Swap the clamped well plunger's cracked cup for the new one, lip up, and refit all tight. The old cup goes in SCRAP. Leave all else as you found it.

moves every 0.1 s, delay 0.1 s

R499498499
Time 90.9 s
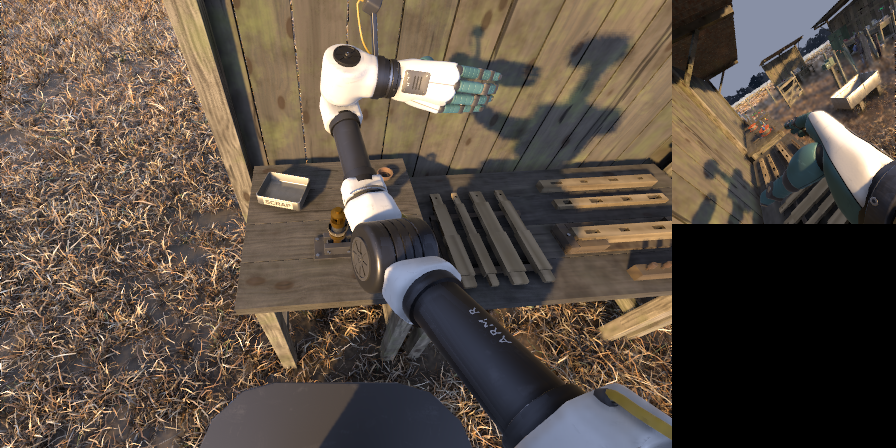C551 R557567390573528562568484428096t515488623i521606624m504606625r487607622l472604602e520590308

B501501504
B502503514
B504506528
B507508542
B509511554
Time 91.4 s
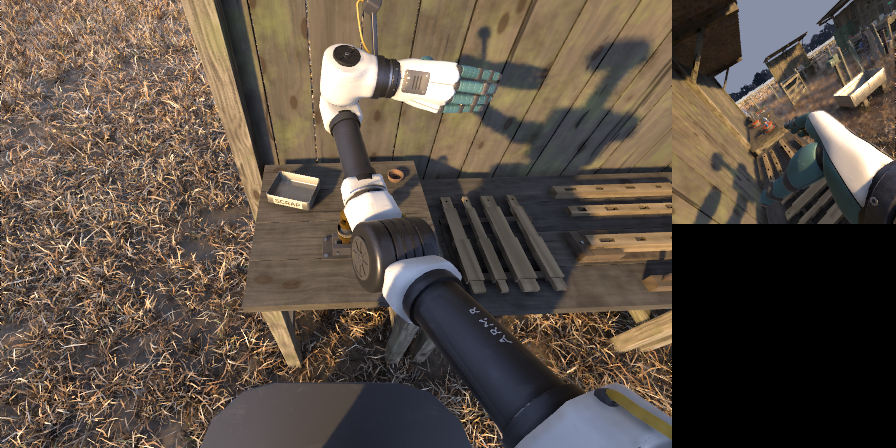C551 R557567391573528562568484428096t515488623i521606624m504606625r487607622l472604602e520589308

B510514565
B511515572
B512516576
B512516578
B512516577
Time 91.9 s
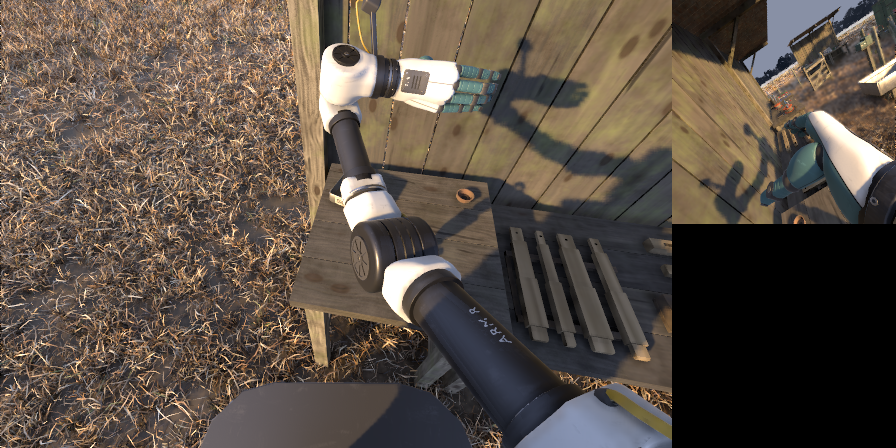C551 R557567390573528562568484428096t515488623i521606624m504606625r487607622l472604602e522589307

B511515573
B510515568
B509512558
B507510546
B505507533
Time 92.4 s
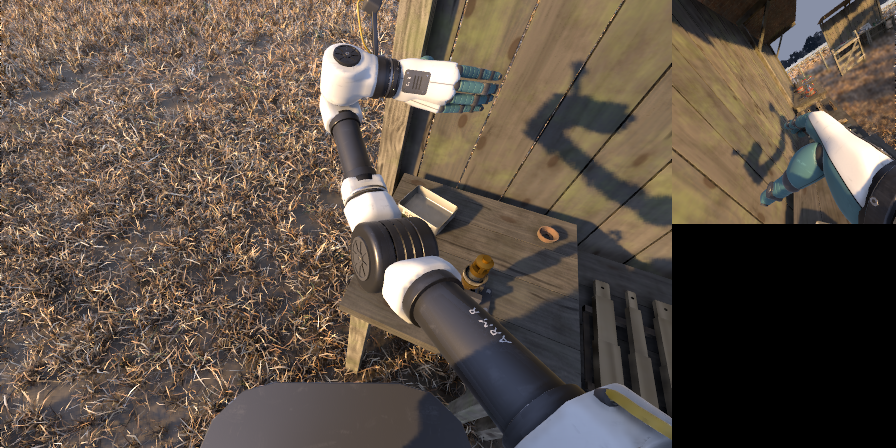C551 R557567390573528562567484428096t515488623i521606624m504606625r487607622l472604602e522590307

B503504518
R501498497
hold
hold
hold
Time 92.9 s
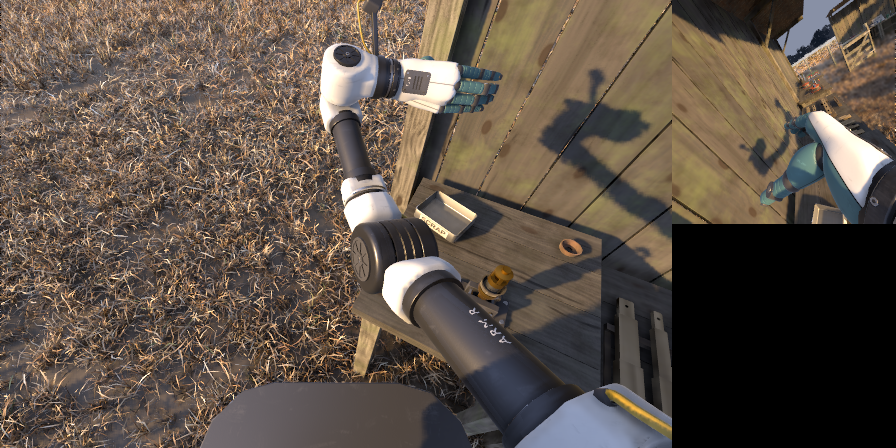C551 R557567390573528562567484428096t515488623i521606624m504606625r487607622l472604602e519590308

hold
hold
hold
hold
hold
hold
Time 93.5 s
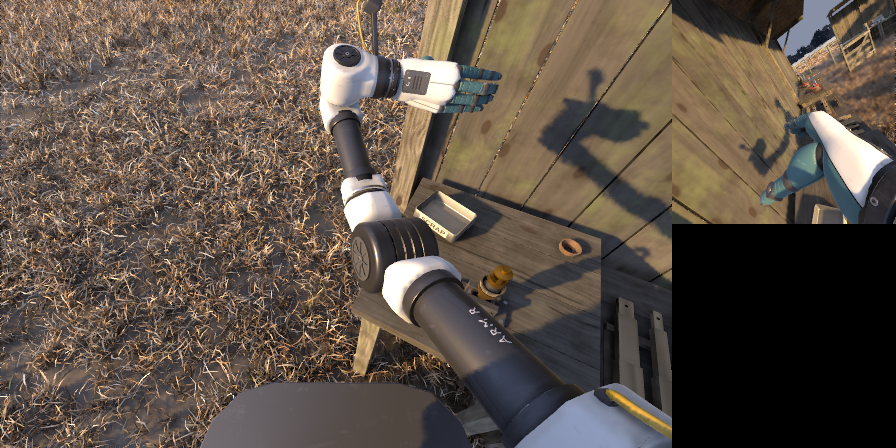C551 R557567390573528562568484428096t515488623i521606624m504606625r487607622l472604602e520590308

R501501498500500501500
R506506497499500502500
R512513495497501503500
R517520492496501505500
R521526489495501507500
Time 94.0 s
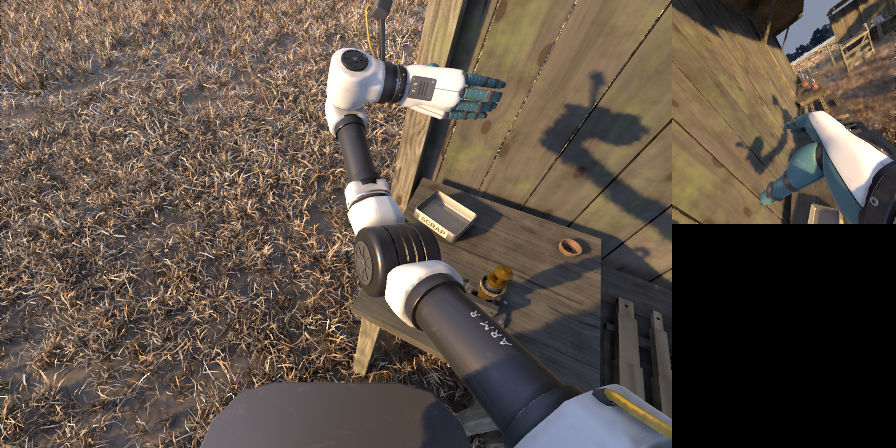C551 R561571389573532561568484428096t515488623i521606624m504606625r487607622l472604602e521592308

R526531487494501508500
R530536484493501509500
R532539481493501510500
R533542477493500511500
R534543473493499511500
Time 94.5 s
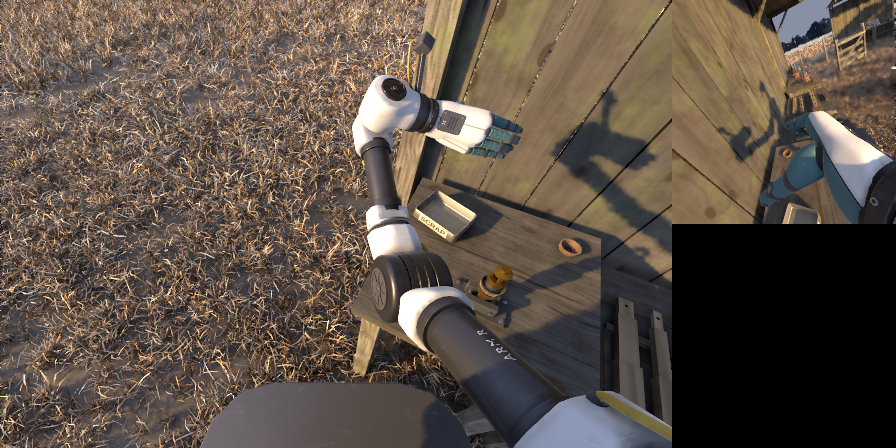C551 R575590382567549556569487429096t515488623i521606624m504606625r487607622l472604602e527603303

R534543471493497511500
R533542468493496511500
R531540466493494511500
R528536464493493510500
R525533463493491509500
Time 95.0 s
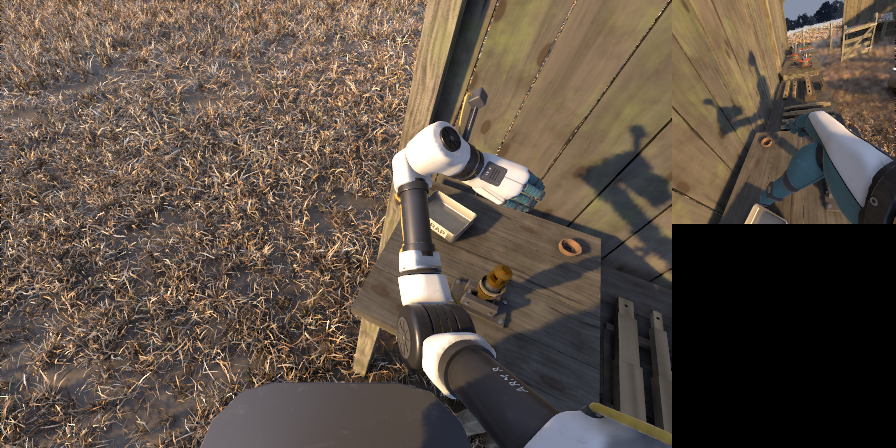C551 R591612367551567554576493436096t515488623i521606624m504606625r487607622l472604602e537619290

R521528463494490508500
R517524464494488507500
R513519465494486506500
R509514467495484505500
R504509468495483504500
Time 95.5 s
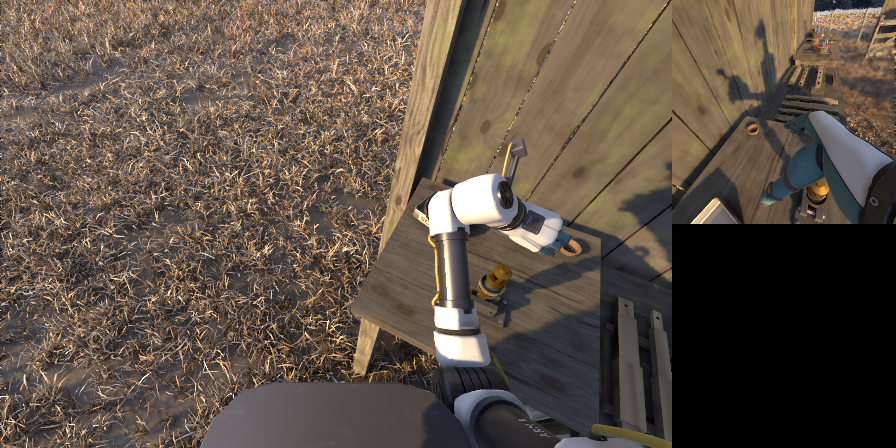C551 R600626350531578555589497454096t515488623i521606624m504606625r487607622l472604602e550631271

R500506471495483503500
R496503473495483502500
R493501476496483502500
R491499478496483501500
R490498480496485501500
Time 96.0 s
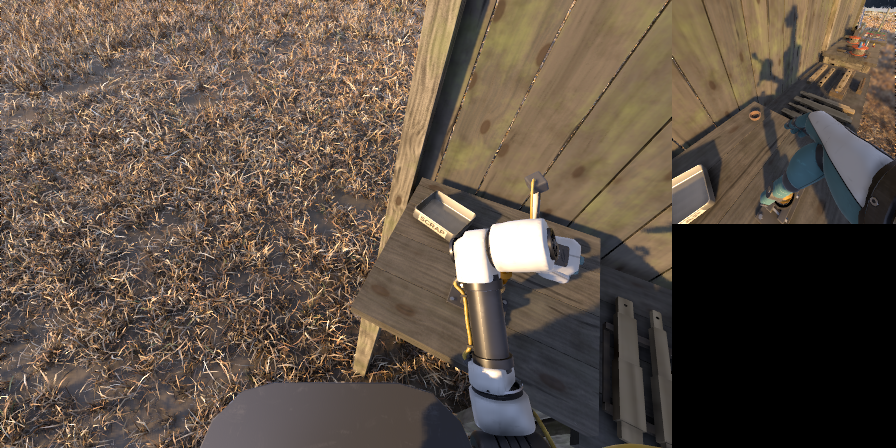C551 R598629337510583555598499482096t515488623i521606624m504606625r487607622l472604602e561635251

R489498483496486501500
R489498486497488501500
R490497489497490500500
R492497491498492500500
R494498494499495500500
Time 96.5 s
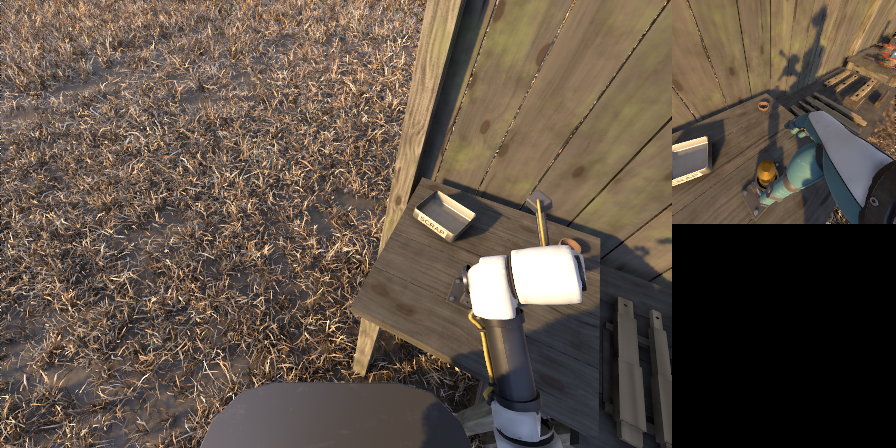C550 R593629329498586551600500504096t515488623i521606624m504606625r487607622l472604602e567635239

R496499497499497500500
hold
hold
hold
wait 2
R498497501
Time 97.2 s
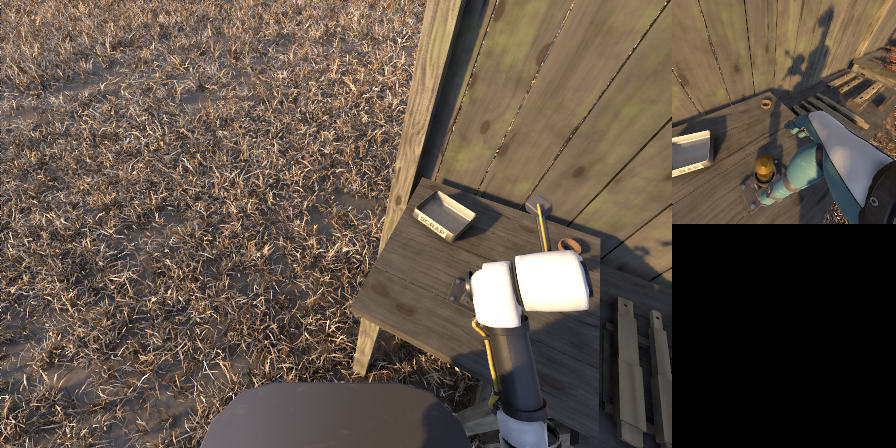C551 R592629328496587550600500508096t515488623i521606624m504606625r487607622l472604602e568634237

hold
hold
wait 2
Ri501500500r500494501l500499500
Ri502500500m501500500r500467498l502482507
Rm502500500r502439474l505451500
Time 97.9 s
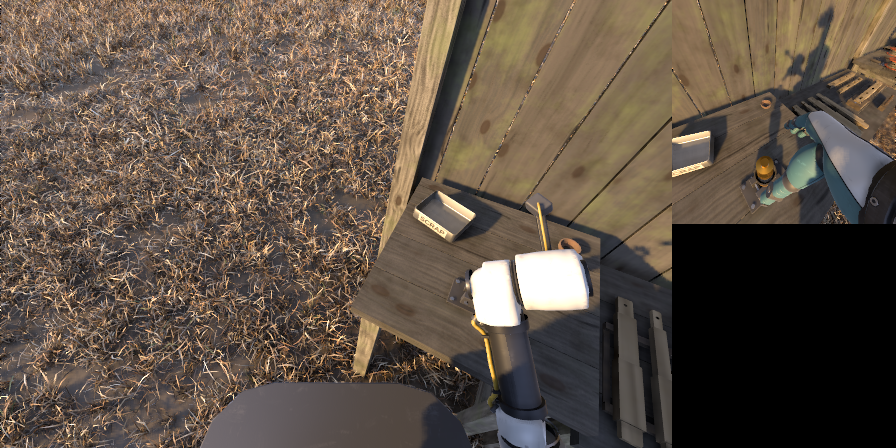C551 R592628328496587550600500508096t515488623i521606624m504606625r487605622l472604602e568635237

Ri502500500m502500500r502447453l507439474
Rr504473453l505459452
Rl503486463
Rr500499492l500500483
Rr500500498
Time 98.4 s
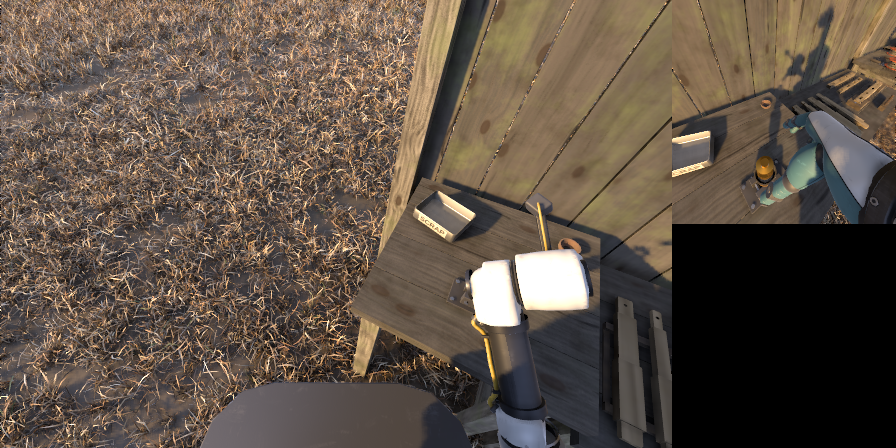C551 R592628328496587550600500508096t515488623i524605624m506606625r490540571l478538565e568635237

R498501505497501500500t500510501i500486501m500489500r500500496l501501497
R498506513491503499500t500512501i500485501m500488500
R497512519486505499500t500514501i500488500m500488500
R496520519483506499500t500512500i500489500m500488500
R497525515482506500500t500512500i500488500m500488500
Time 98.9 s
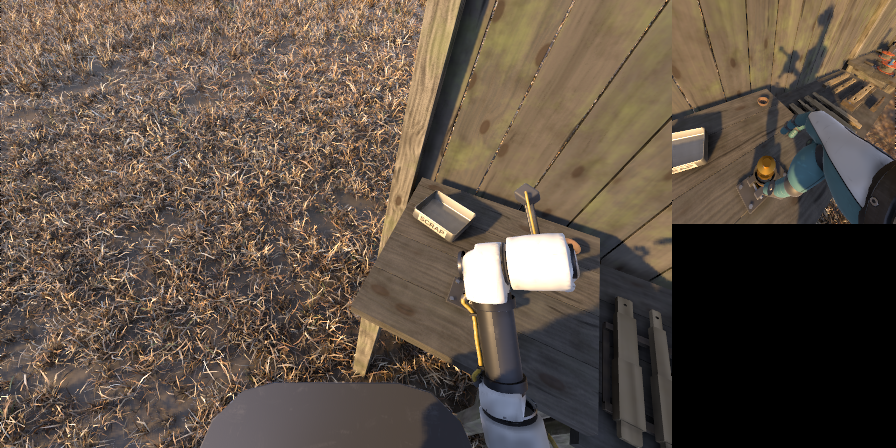C550 R592631332498591541600500504077t515500624i524590625m506594625r490540566l479539560e561636247

R498528511482506500500t500511500i500495500m500488500
R499529508483506501500t500504500i500496500m500495500
R499530506483506501500t500503500m500496500
R499527504485505501500
R499524502489503500500t500511499i499494499m500494499r500501498l500500498
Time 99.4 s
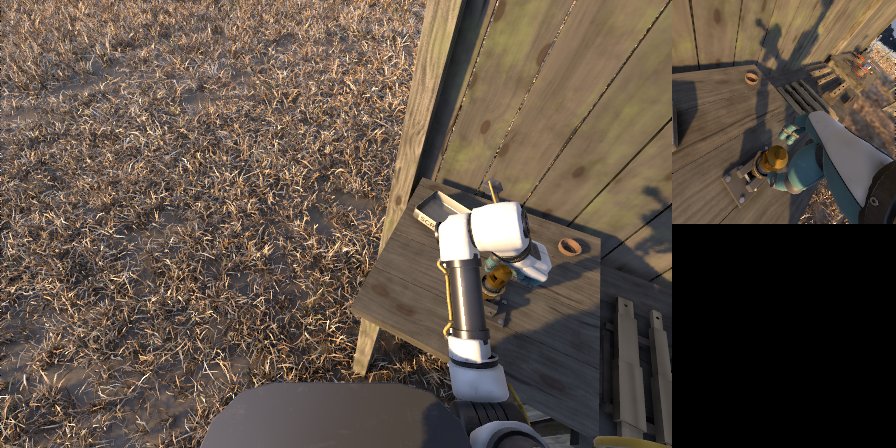C551 R592646336500599511600500494052t515513624i524579626m506580625r490540566l479539560e554634261

R498519501494502500500t500502500i500498500m500498500r500501500l500500499
R499510500t500499500i500502500m500501500l500500501
R499503499i500503500r500500501l500500501
R499499499500500500500
Rt500499500
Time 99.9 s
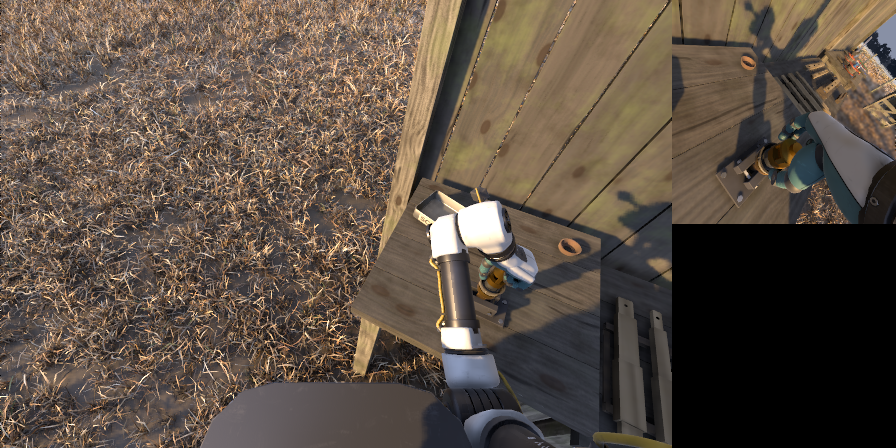C551 R592654336500600501600500490047t515516624i524578625m506578625r490540566l479539560e553633264

hold
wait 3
R499498498
hold
hold
hold
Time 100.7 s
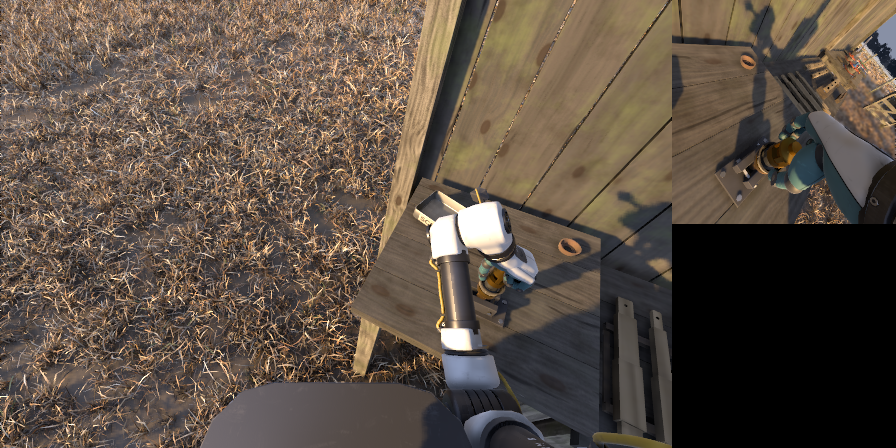C551 R592654336500600500600500490048t515515624i523578625m506578625r490540566l479539560e553633264

R499499499500499500500t500505500i500495500m500495500
hold
R499498499500498500500t500505500i500496500m500495500
R499498499500498500500t500504500i500496500m500495500
R499498499500498500500t500504500i500496500m500495500
R499499499500498500500t500504500i500496500m500495500
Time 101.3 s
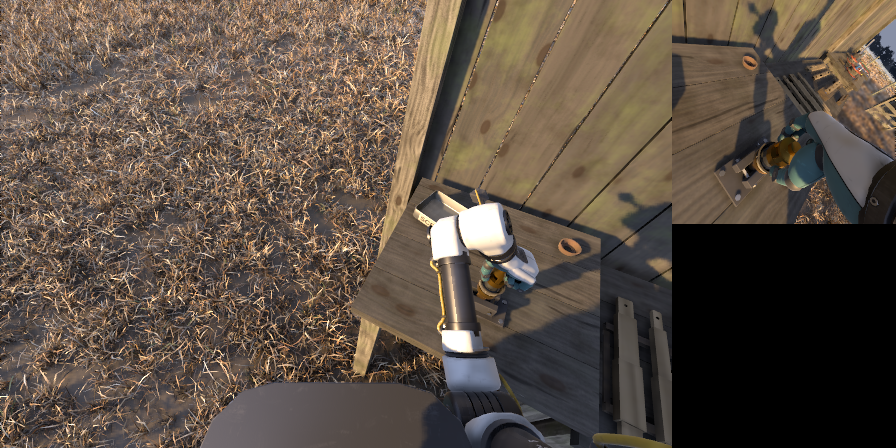C551 R592654335500600500600500493035t515521624i524572625m506572625r490540566l479539560e553634263

R499499500500498500500t500505499i500498500m500497499
R499499500500498500500t501517496i499492498m500492497r500500498l500500498
R499499500500498500500t502529490i498486496m500487494r500500497l501500497
R499499500500496500500t503533489i498484496m500485494r500500497
R499498500500487500500t503533488i498483495m499484494r500500497l501501497
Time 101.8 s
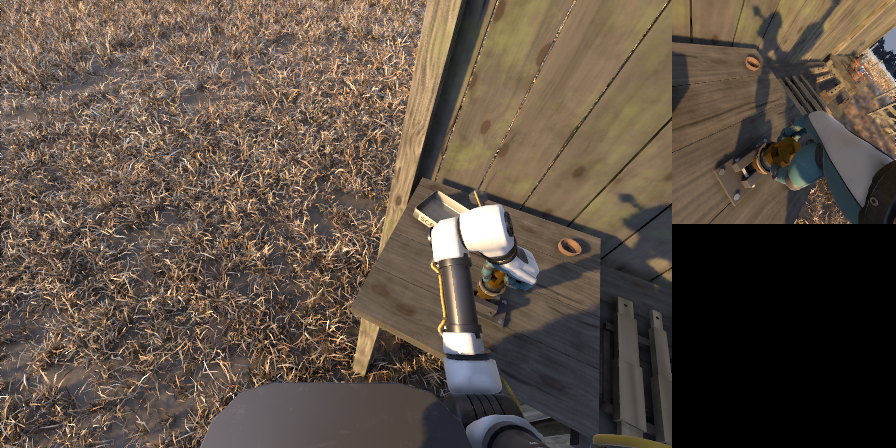C551 R592655336500600500600500496031t515524624i523571625m506570625r490540564l479539557e554634262

R499498500500475500500r500500497
R499498500500461500500r500500497l500500498
R499498499501450500500r500500497l500500498
R499498499501444500500
R499498500501443500500r500501497l500501498
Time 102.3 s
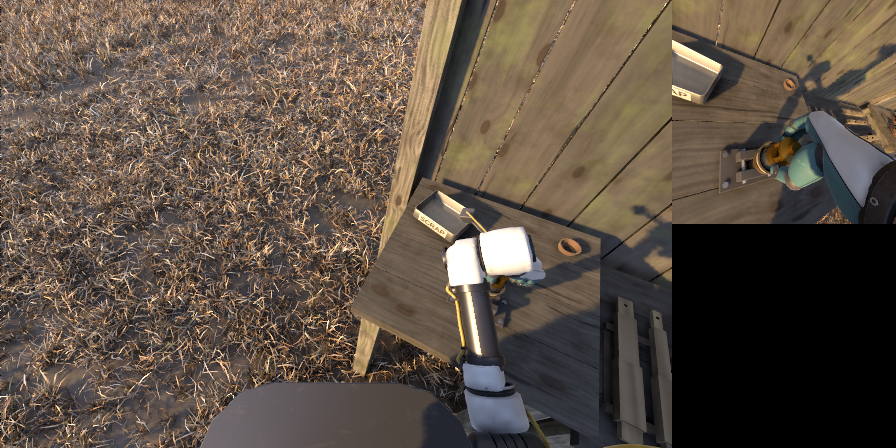C551 R592654336500600500585500552030t515525624i523571625m505569625r490540559l479540554e560635251

R499498500500444500500
R498498500500444500500
R498498500500444500500t502532488r500501499l500501499
R498498500500445500500
R498498500500450501500
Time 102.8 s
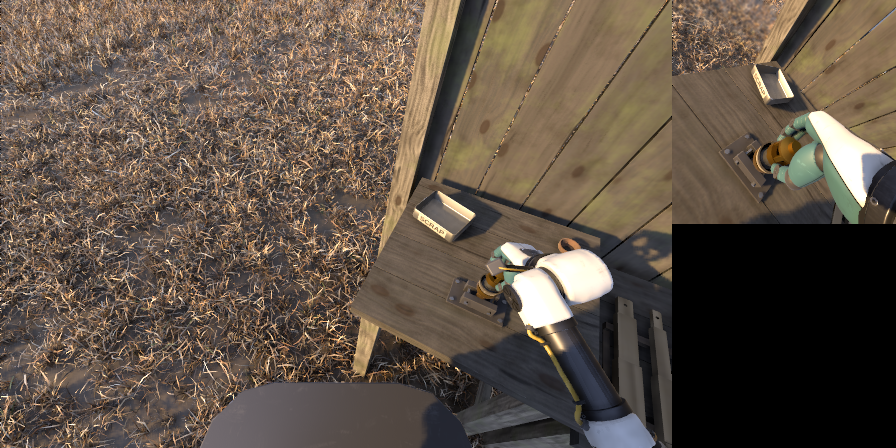C551 R591654336501600500505500600030t515525624i523571625m505569625r490541557l478541552e595621233

R498498499500455501500i499482495m501484494r499501499
R498499499500457501500
R499499499499457500500
R499499499499456500500
R499499499499454500500t507531489r500501500
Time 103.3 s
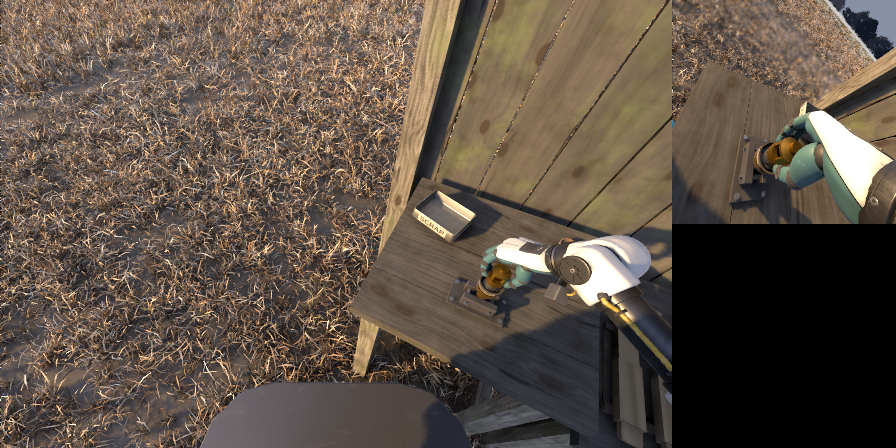C551 R591654336501600500433500574029t511525624i525570625m506570625r490542556l478542551e613602238

R499498499499450501500
R498499499499446500500
R498499498499444500500t508532489
R498498498499456500500
R498498498499477500500
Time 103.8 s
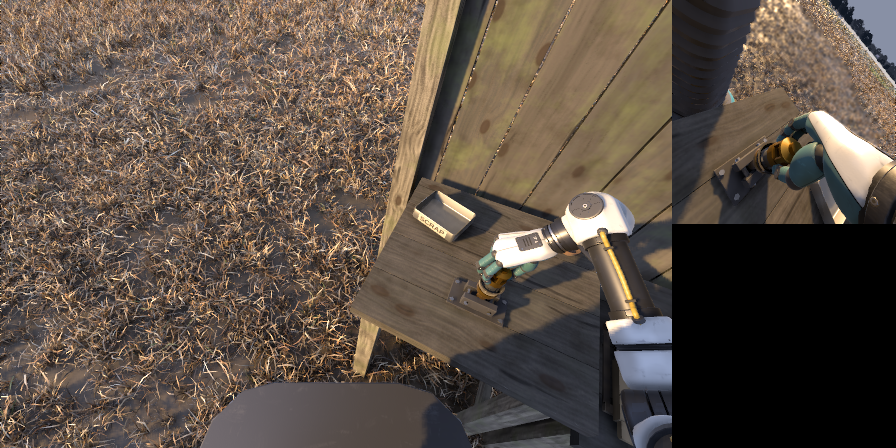C551 R591654336500600501400500497030t513524624i525570625m506569625r490543556l478542551e602611260

hold
hold
R499498497499503500500t504524492i498488497m500490496
R499498497499506500500t502507498i499497499m500497499
R499497497499508499500t501499500i500502500m500501500
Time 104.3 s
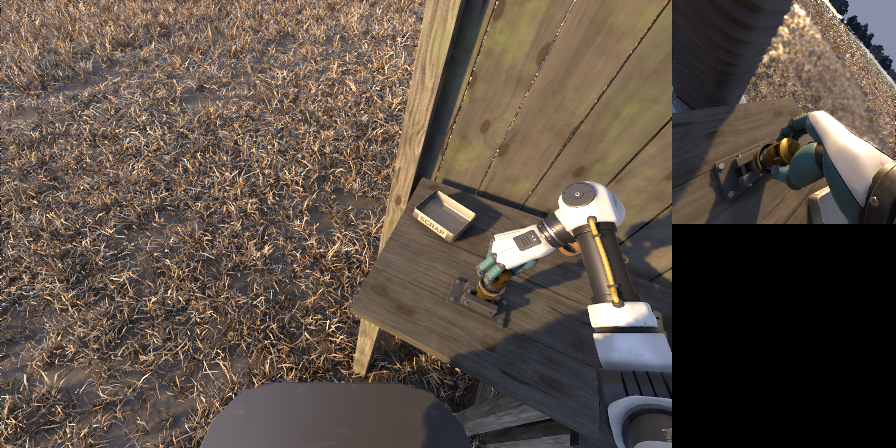C551 R591654336499600500401499487030t513523624i525569625m506568625r490543556l478542551e598613266

R499497497500511499500t501497500i500504500m500503500
R500498498500527499500t502495500i500506500m500505500
R501499498500545500500t502494500i500505500m500508500r500500503l500500503
R501499499500553500500m500505500r500498506l500499504
R500499499500552500500t501499500i499501500r500499503l501497504
